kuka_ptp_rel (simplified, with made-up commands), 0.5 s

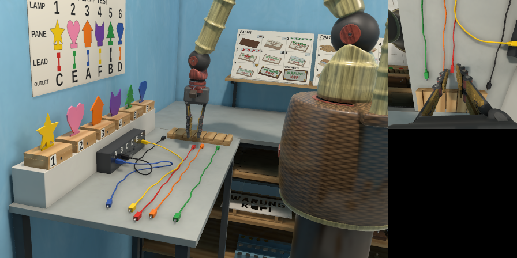R joints 19 26 42 89 0 22 65, 531 -172 70, 1 -1 -100, 99 11 1, 22. Torso joints 342. Base. Camera 206 1171 471, 23 -94 -27, -97 -25 6

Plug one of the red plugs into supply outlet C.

PTP_REL {A1 -0.10, A2 5.76, A3 0.90, A4 -3.83, A5 0.19, A6 -1.97, A7 8.64}
